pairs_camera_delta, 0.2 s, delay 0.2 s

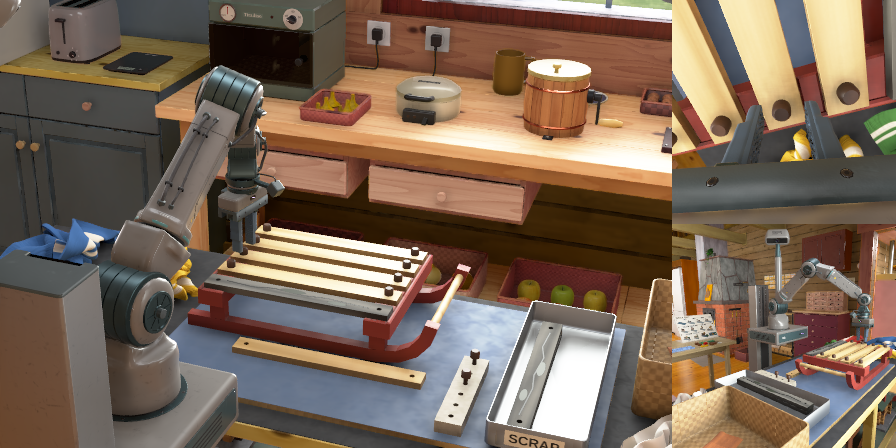R -191 38 2211, -2 91 42, -51 35 -78, 36. Base. Camera 1117, 1 -91 -42

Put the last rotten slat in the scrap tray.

position x=+46 y=+10 z=-70 rotation rx=+2.7 ry=-7.0 rz=+4.4 | base forward=+0 left=+0 turn_left=+0.0
